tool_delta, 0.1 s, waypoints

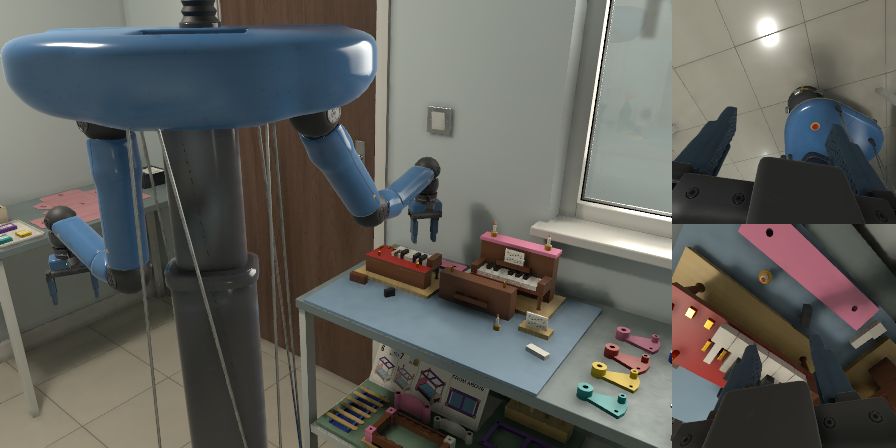R 266 706 1671, 0 100 0, 98 1 18, 52. L -725 753 1406, 0 100 0, 92 0 38, 94. Base. Camera 1563, 0 37 93, 100 1 0

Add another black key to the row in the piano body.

R498518509500500519472 L500500500500500501500 B500500500
